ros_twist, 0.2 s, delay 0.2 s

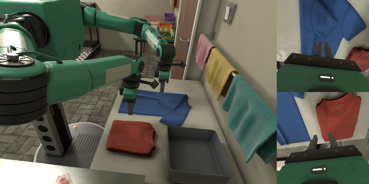R 471 -232 122, -1 4 -100, -1 -100 -4, 40. L 607 -27 102, 1 1 -100, 0 -100 -1, 12. Base. Camera 547 -779 571, -7 83 -55, 99 10 3

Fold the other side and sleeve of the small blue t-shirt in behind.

right_twist: {linear: {x: 0.137, y: -0.005, z: -0.006}, angular: {x: 0.00, y: 0.00, z: 0.00}}
right_gripper: {position: 0.040}
left_twist: {linear: {x: -0.150, y: 0.044, z: 0.004}, angular: {x: 0.08, y: -0.01, z: 0.00}}
left_gripper: {position: 0.022}
cmd_vel: {linear: {x: 0.000, y: 0.000}, angular: {z: 0.00}}
